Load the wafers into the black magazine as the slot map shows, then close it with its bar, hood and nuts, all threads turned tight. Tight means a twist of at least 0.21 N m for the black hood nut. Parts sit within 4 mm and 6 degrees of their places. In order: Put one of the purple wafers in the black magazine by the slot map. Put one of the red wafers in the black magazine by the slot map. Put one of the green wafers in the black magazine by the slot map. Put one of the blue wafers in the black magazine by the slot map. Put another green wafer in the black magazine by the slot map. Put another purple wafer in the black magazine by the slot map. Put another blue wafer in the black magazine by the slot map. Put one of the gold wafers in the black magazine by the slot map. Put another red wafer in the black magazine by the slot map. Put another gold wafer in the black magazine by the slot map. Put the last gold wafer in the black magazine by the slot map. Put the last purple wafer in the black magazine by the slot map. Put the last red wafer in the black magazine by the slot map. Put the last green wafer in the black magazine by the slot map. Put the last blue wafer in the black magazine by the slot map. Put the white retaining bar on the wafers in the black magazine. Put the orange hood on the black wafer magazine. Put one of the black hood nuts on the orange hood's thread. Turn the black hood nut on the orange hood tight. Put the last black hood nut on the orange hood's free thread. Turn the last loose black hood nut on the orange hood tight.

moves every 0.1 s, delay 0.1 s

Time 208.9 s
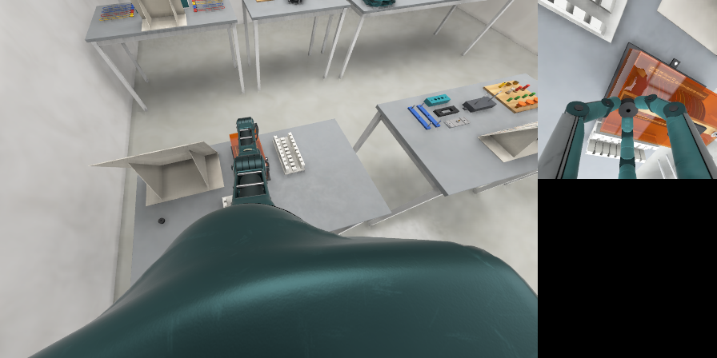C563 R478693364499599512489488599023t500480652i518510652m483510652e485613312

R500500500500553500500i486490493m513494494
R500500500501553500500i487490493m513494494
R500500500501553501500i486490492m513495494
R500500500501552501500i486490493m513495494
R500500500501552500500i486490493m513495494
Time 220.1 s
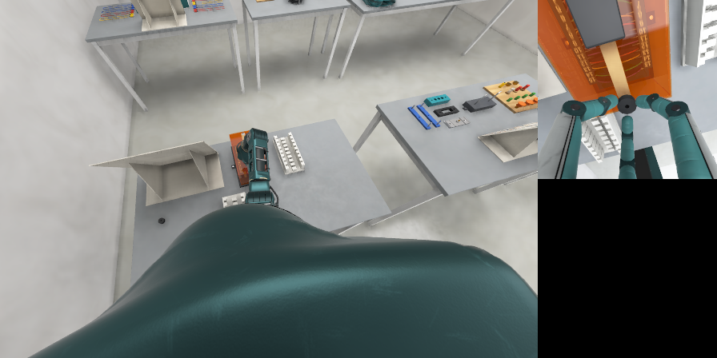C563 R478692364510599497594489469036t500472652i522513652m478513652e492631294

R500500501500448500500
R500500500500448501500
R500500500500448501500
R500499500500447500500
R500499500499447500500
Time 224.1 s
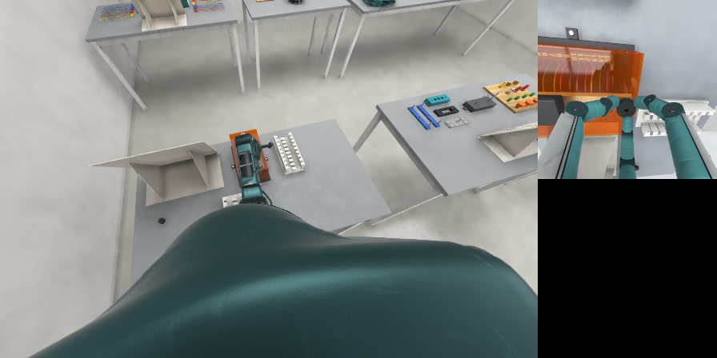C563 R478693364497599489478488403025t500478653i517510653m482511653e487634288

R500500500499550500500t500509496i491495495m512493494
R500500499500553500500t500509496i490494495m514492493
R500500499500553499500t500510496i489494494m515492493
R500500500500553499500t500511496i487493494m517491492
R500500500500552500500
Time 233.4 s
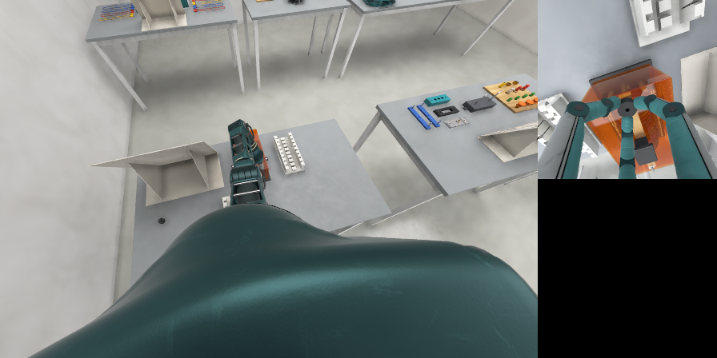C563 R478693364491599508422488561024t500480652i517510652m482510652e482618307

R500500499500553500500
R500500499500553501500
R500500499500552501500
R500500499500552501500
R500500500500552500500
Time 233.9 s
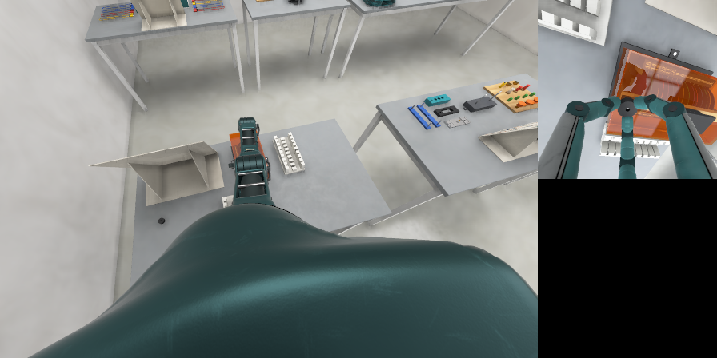C563 R478693363501599512507488599024t500480652i517510652m482510652e486613312

R500500500500553500500
R500500500501553501500
R500500500501553500500
R500500500501553500500
R500500500501553500500
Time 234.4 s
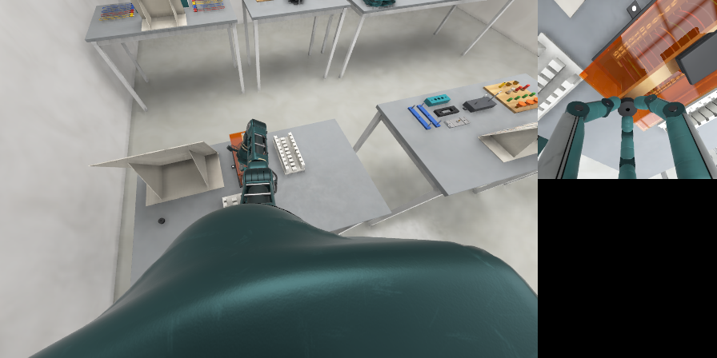C563 R478693363511599505585488551023t500480652i517510652m483510652e491622305

R501500500502553500500
R501500500502553500500
R501500500501553499500
R501500500501553499500
R501500500501553499500
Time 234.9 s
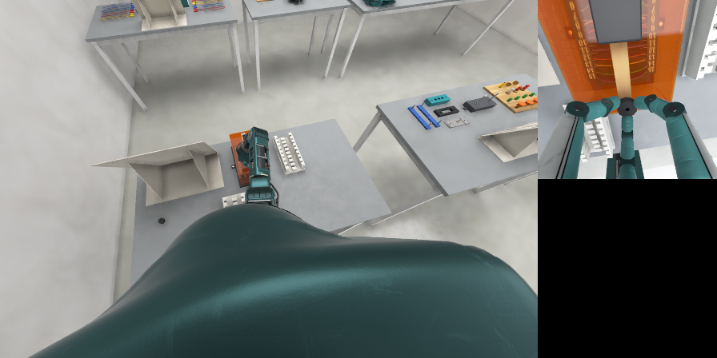C563 R478693364511599493590488457024t500479652i517510652m483510652e492631294

R501500500502547499500
R501500500502537499500
R501500500501524499500
R501500500501510499500
hold
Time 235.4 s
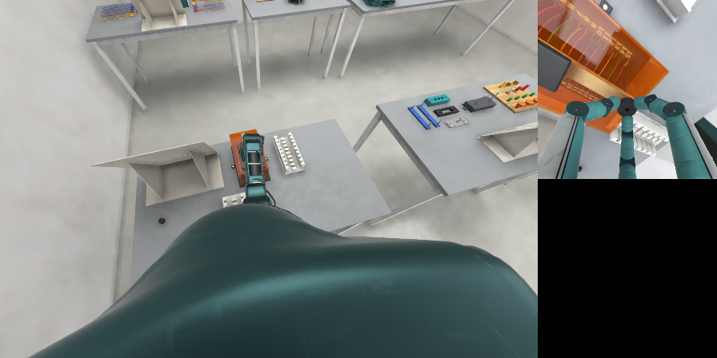C563 R478693364503599488536488408024t500479652i517510652m483510652e490634289

hold
Rt500505498i493496497m507496497
R501499499500497500500t500501500i499500500m501500500
R500498499501488500500t500499500i501500500m499500500
R500496499501478500500t500499500i502501500m499501500
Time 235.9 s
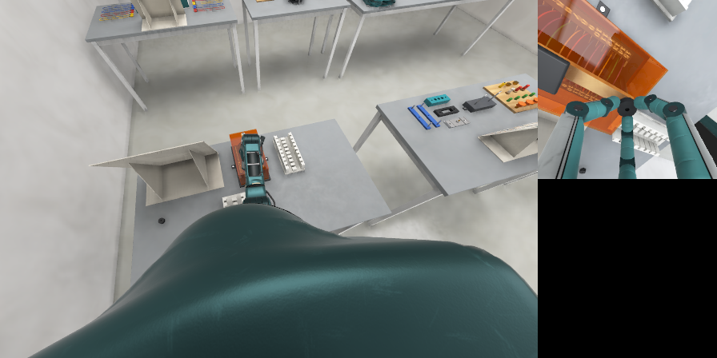C563 R478693364504599489536488408025t500478652i517510652m482510653e490634288

R500496499500465500500t500498499m498501499
R500496500500455501500t500498499i502501499
R500498500500450501500t500494500i505503500m494503500
R500499501500448501500t500494500
R500500501500448501500t500497500
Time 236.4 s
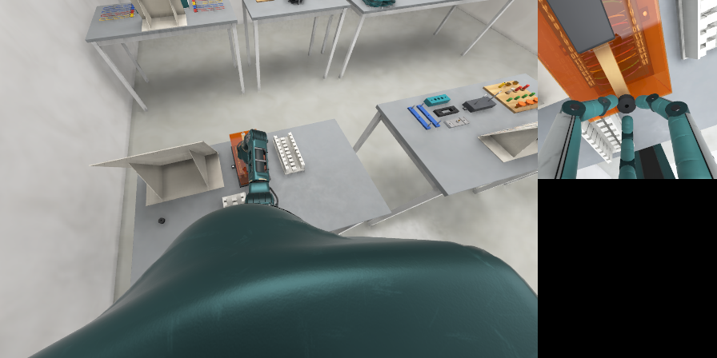C563 R478692363509599494586489451032t500474652i520512652m480512652e492632292

R500500500500448500500i502501500
R500500500500448500500
R500499500500448500500
R500499500500448500500
R500500500499448500500
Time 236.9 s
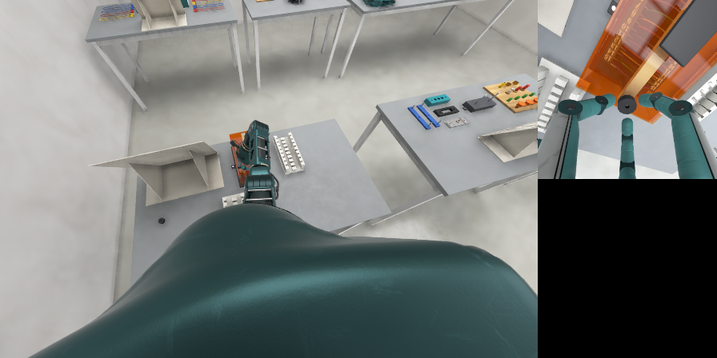C563 R478692364509599506585489552040t500471652i524514652m476514653e491621305

R500500500499448500500
R500499500500448500500
R500499500500448500500
R500500499499448500500
R500499500499448500500
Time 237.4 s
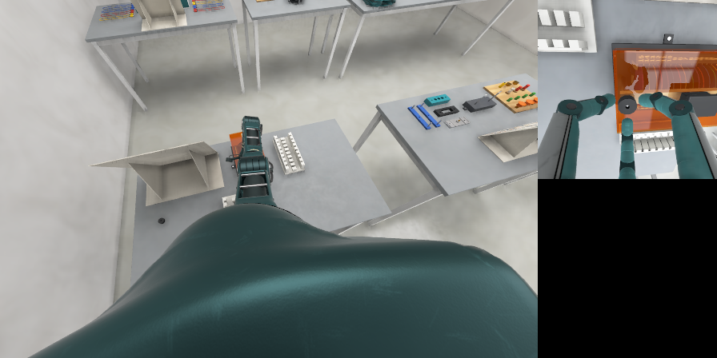C563 R478692364501599511505489599040t500471652i524514652m476514653e486611313

R500499500500448500500
R500500500500448500500
R500501499500448500500
R499500500500448500500
R500500500500448499500
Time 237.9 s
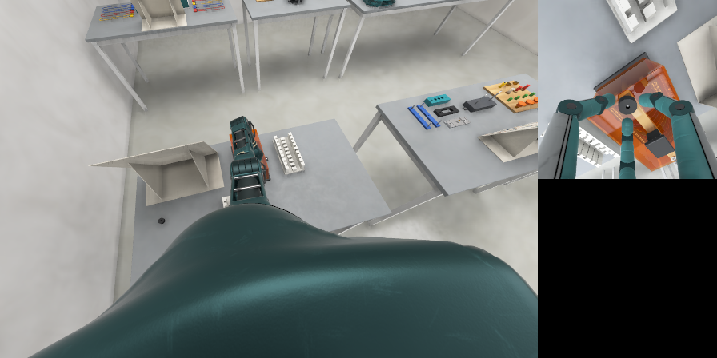C563 R478692364492599507427489567040t500471652i524514652m476514653e482616309

R500500500501448499500
R500501500501448500500
R500500500500448500500
R500500500500448500500
R500502500500448500500
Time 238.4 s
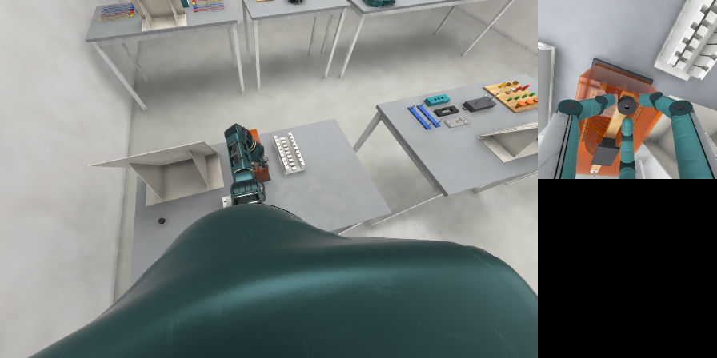C563 R478692364490599496406489468040t500471652i524514652m476514653e483629295

R500503500500450501500
R500503500500459501500
R500503500500470500500
R500502500500484500500
hold
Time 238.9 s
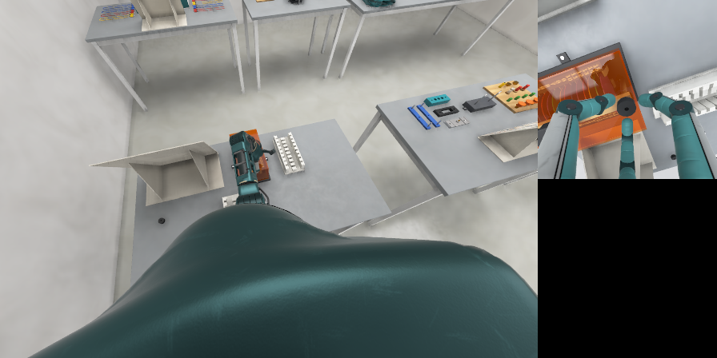C563 R478693364495599490449489415040t500471652i524514652m476514653e485633290

hold
hold
Rt500504500i496498500m505497500
hold
Rt500504500
Rt500504500i496498500m505497500
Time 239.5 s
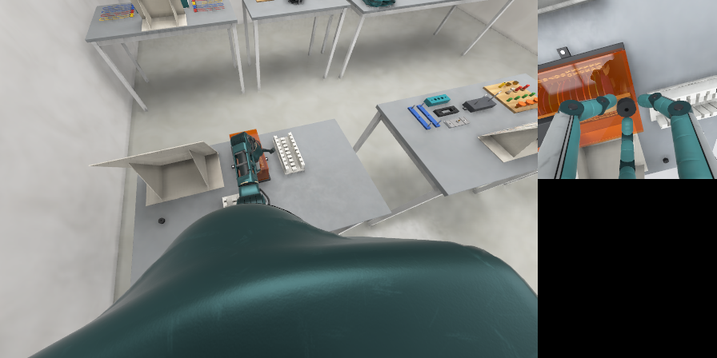C563 R478693364495599490453488413033t500475652i521512652m479512653e486633290

Rt500504500i496498500m505497500
Rt500504501
Rt500499500i496498500m500500499
Ri496498500
R501500500500505500500t500506497i494497497m509495496
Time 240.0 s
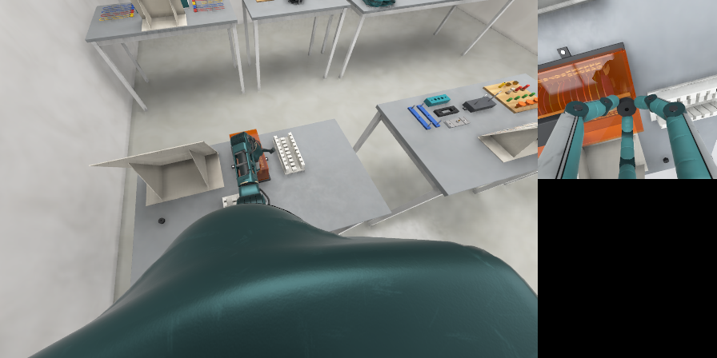C563 R478693364495599490453488413027t500476653i517510653m481511653e486633290

R500500500500515500500t500515494i485491491m519489490
R500499500500529500500t500516494i484491490m521488490
R500499500500541500500t500516493i482490489m522487488
R500499500500548500500t500516493i481489489m523487487
R500499500500550500500t500517492i480488487m525486485
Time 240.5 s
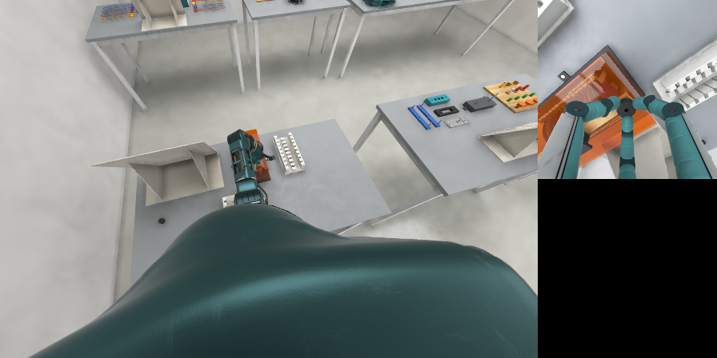C563 R478693364489599494413488453023t500479652i516509651m482510653e483630294

R500499500500551500500t500519491i477487485m527485483
R501499500499551500500t500521489i475486483m530483480
R501499500499551500500t500522489i474485482m531483479
R501499500499551500500m531483479
R501499500500551500500m531483479
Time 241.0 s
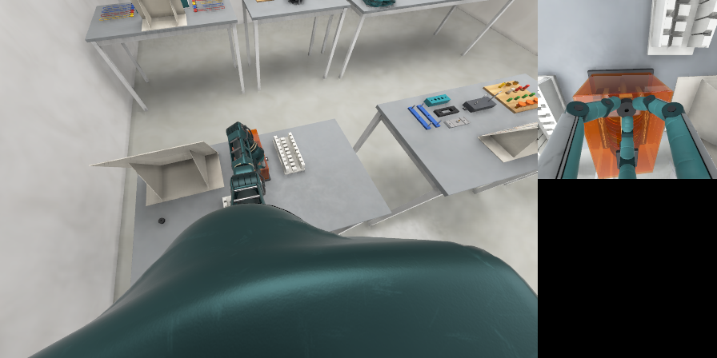C563 R478693364489599505411488543022t500480652i515509651m482510653e482620305

R501499500500551500500
R501499500499551500500
R501499500499551501500i474486482m532483478
R501499499500551501500i474486482m532483478
R501499499500551501500i474486482m532483478
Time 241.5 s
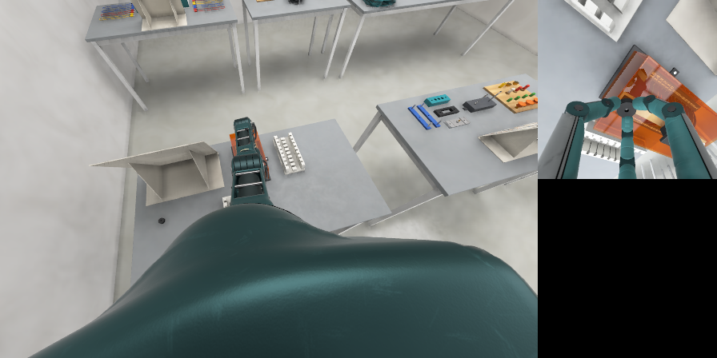C563 R478693363499599512482488598022t500480652i515509651m483510653e485612312

R501499499500551501500i473486482m532483478
R501499499500551501500i473486482m532483478
R501499499500551501500i473486482m532484478
R501499499500552501500i473486482m532484478
R501499499501552501500i473486482m532484478
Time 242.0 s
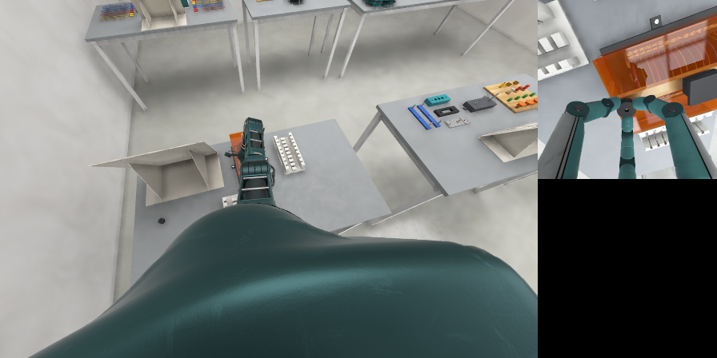C563 R478693364509599508568488572022t500480652i515509651m483510652e490618307

R501500498501552500500i473486482m532484478
R501499498501551500500i473487482m532484478
R501499498501552501500i473487482m532484478
R500500498501547501500i473487482m532484478
R500499498501536501500i473487483m532484478
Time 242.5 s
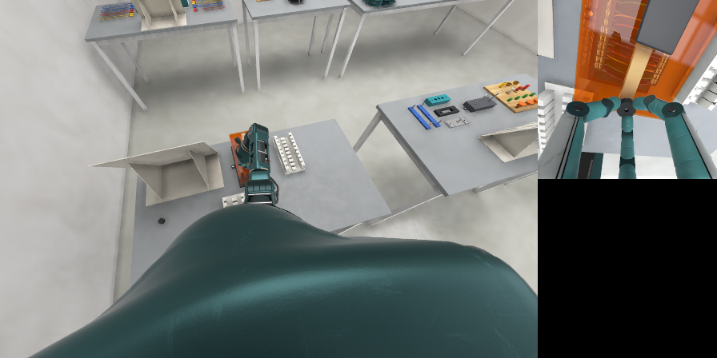C563 R478693364512599499599488497022t500480652i515509651m483510652e492627299

R500499498501523500500i474487483m532485478
R499499498501512500500i474487483m532485478
Ri474487483m532485478
Ri474487483m532485478
Ri474487483m533485478
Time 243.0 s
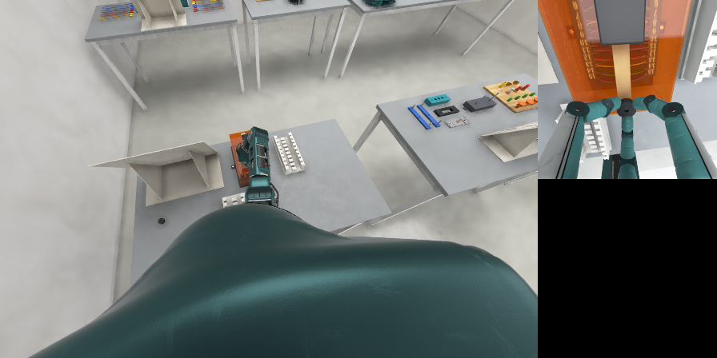C563 R478693364511599496595488470022t500480652i516509651m483510652e492630294

Rt500511495i486493493m518492491
R499499497500501500500t500501500i499500500m501500500
Rt500499500i501500500m499500500
R500500498t500499500i501500500m499501500
Rt500498499i500500499m498501499
Rt500498500i500500499m498501500
Rt500491500i507504499m492505500
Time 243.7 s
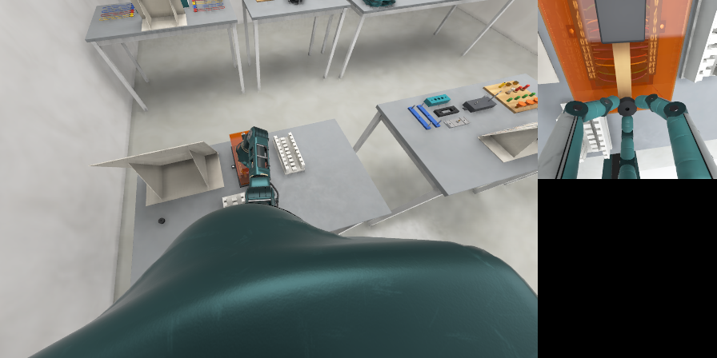C563 R478693364511599496594488469028t500478652i519511653m481511653e492630295

Rt500489500i509505499
Rt500492500i509505500
Rt500498501i504502501
R499493500
R499481499t500501500
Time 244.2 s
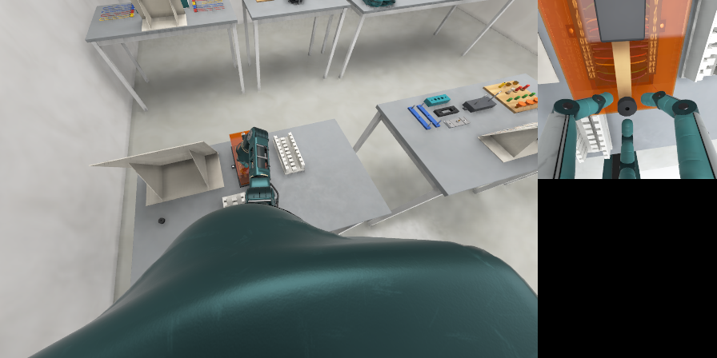C563 R478693364511599496594488469047t500468653i528516652m473515653e492630295

R494474490500497501500
R485475476500492502500
R477483462499487502500
R472491453499484503500
R469496450499483504500
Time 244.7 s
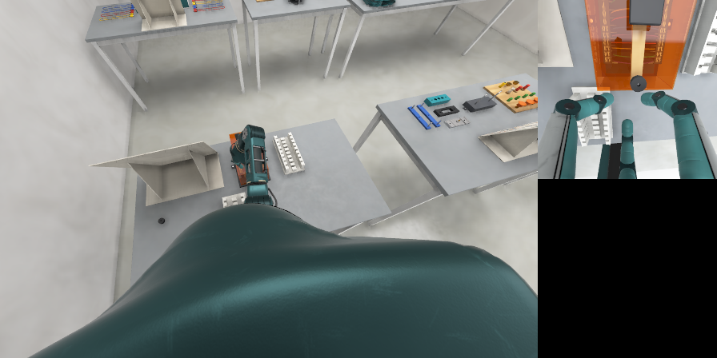C563 R472683354509600497597490480046t500468652i527516653m473516653e490635287

R468499449499482504500
R468499449499482503500
R469499450499482503500
R470499451500483504500
R471500453500484504500
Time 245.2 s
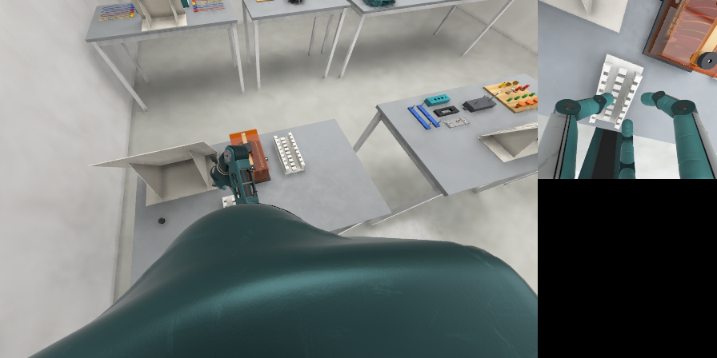C563 R453681325503600500599497515046t500468652i527516653m473516653e488644266

R475500459499488503500
R482499470499493501500
R489499482
R495500493
hold
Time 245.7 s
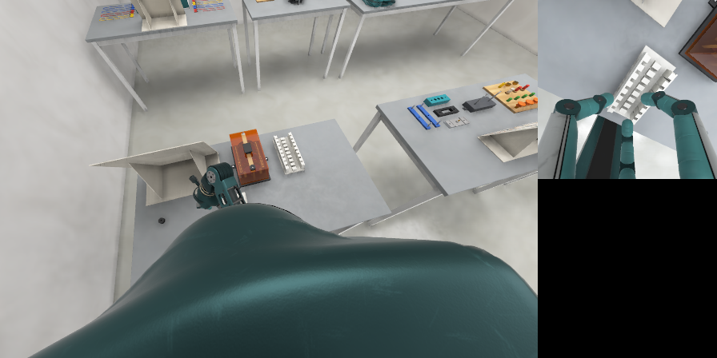C563 R444681309501600500595499530046t500468652i527516653m473516653e488645259

hold
hold
hold
hold
R500500501
hold
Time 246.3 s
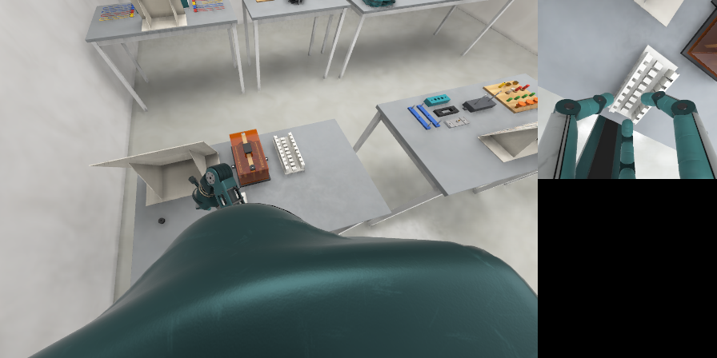C563 R443681309500600500595500530046t500468652i527516653m473516653e488645259

hold
hold
R500503500
R500509500e500509499
R500517500e500518499
R500522500e500522499
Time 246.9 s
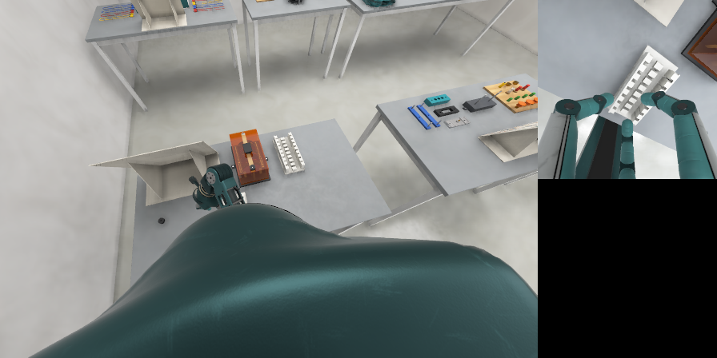C563 R443681309500600500595500530046t500468652i527516653m473516653e488647259

R499521500e500521499
R500517500e500519500
R500508500e500512501
hold
hold
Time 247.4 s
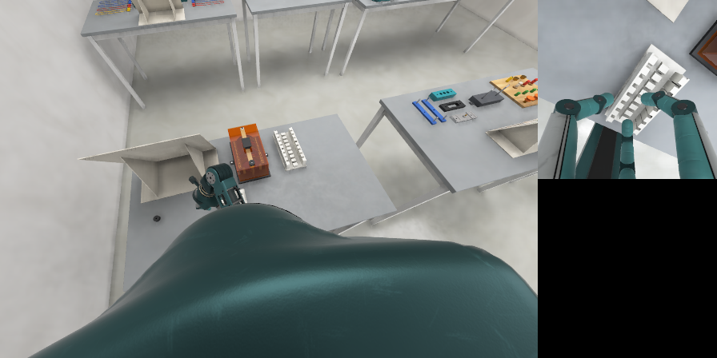C563 R443680309500600500595500530046t500468652i527516653m473516653e488645259

hold
R500501500
hold
B507500506
B520500518
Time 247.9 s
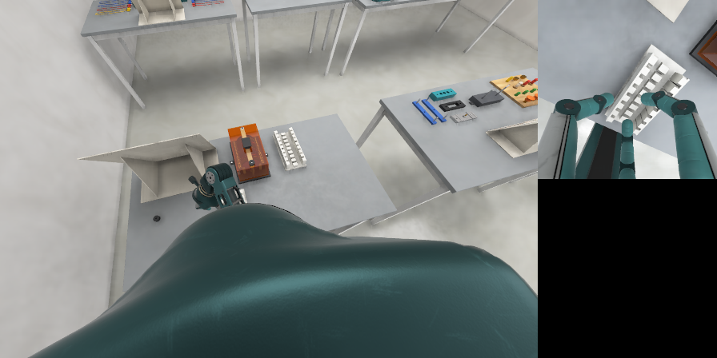C563 R443681309500600500595500530046t500468652i527516653m473516653e487645260

B536501530
B548501537
B553501541
R498502503 B551501542
B543501537
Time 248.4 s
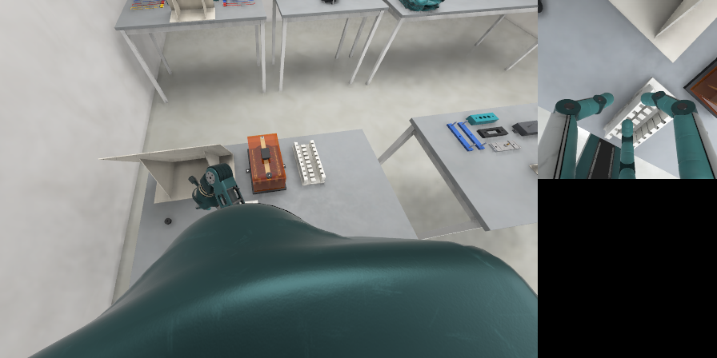C563 R443681308500600499595500530046t500468652i527516653m473516653e488645257

B529500525
B512500511
R502498496
R503498497
hold
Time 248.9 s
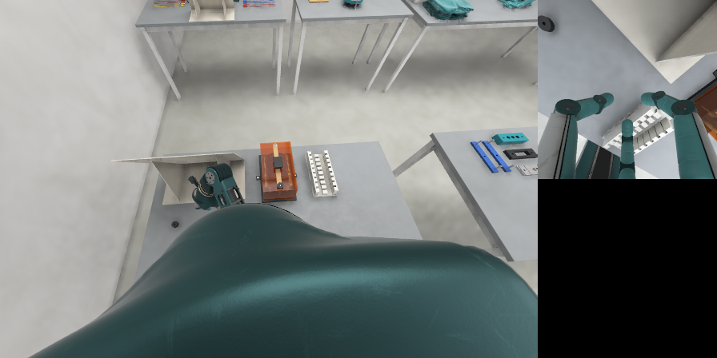C563 R443681309500600499595500530046t500468652i527516653m473516653e488645259

hold
R498501503500500500500
hold
hold
hold
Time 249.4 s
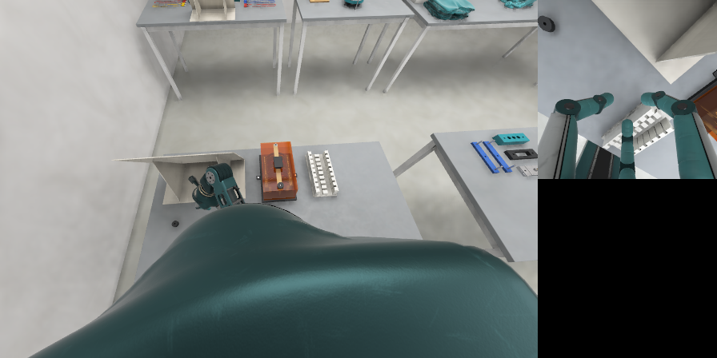C563 R443681309500600500595500530046t500468652i527516653m473516653e488645258

hold
R486505498500498500500
R470511495500496499500
R455515492501493498500
R445518489502490498500
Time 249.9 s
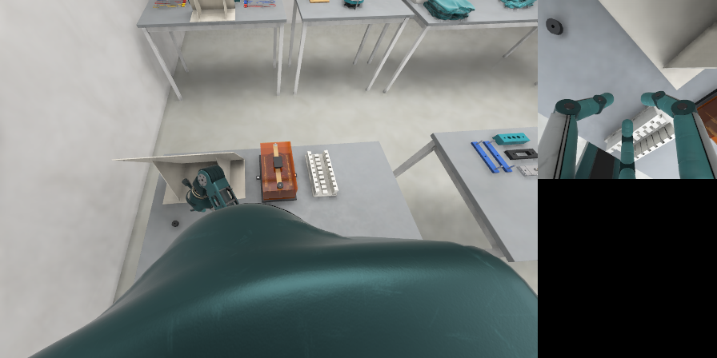C563 R432685307502600500594498535046t500468652i527516653m473516653e483644260

R440520488502488498500
R440520488502488498500
R439520488502488498500
R441521489502488499500
R449523491501489499500
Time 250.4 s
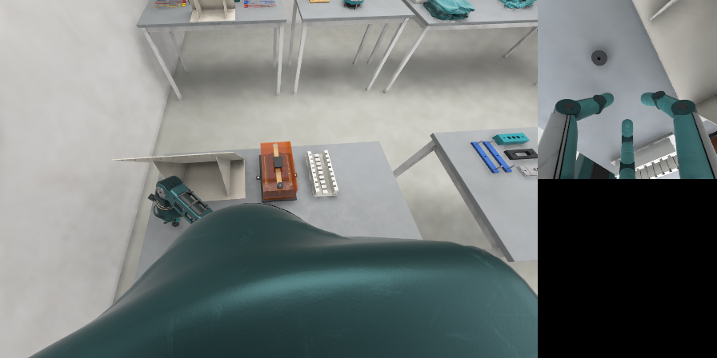C563 R400696300507600505583492555046t500468652i527516653m473516653e463637268

R457525492501491499500
R469527494501494500500
R484527497500497501500
R496520500500499501500
R500509501
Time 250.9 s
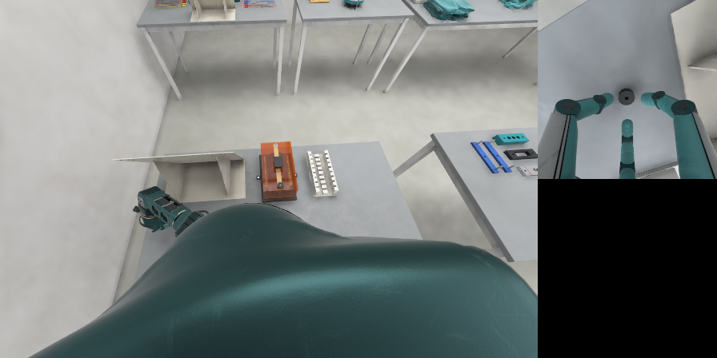C563 R387709298509599506577489563046t500468652i527516653m473516653e448627273

hold
hold
R501505501t500502500i497498500m503498500
R500509501t500504500i495497500m505497500
R500512501t500504500
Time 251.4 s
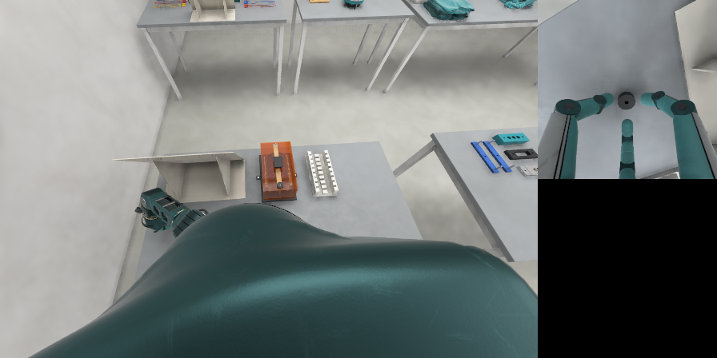C563 R386712298508599506577490563042t500470652i525515653m475514653e447626274

R500512501t500504501i495497500m505497500
R500508500t500504501i495497500m505497500
Rt500505500i495497500m505497500
Rt500506500i495497500m505497500
Rt500506500i495497500m505497500
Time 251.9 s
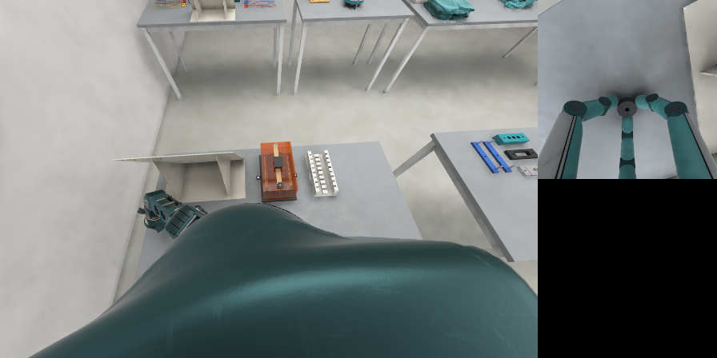C563 R386715298508600506577490563028t500476653i519511653m481511653e444623276

Rt500501499i499499499m502499499
Rt500504498i494496497m507496497
Rt500508496i488493494m512493493
R500500500t500511495i485491492m515491492
R500495500
R501489501500499500500
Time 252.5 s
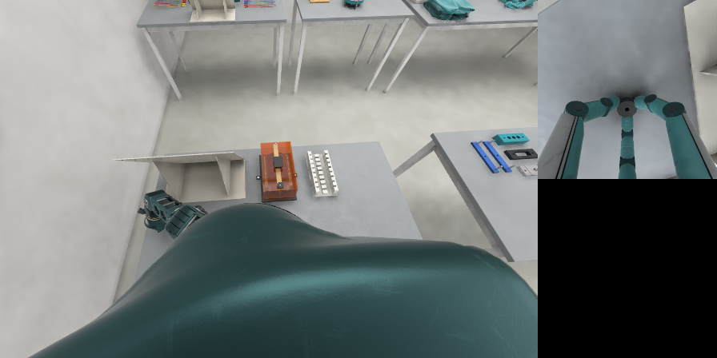C563 R386715298508600506577490563024t500478652i517510652m484509652e444623276

R509486503500493502500
R518486506501485505500
R533490510504474508500
R545494514507464509500
R551498515510460507500
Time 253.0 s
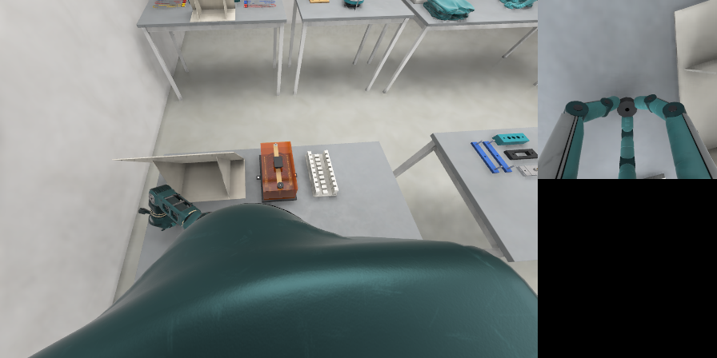C563 R394709301499599510562493578023t500479652i517510652m484509652e457633272

R553498516513458504500
R553497517515458501500
R553496517517459498500
R553495517519460494500
R553494517520460490500
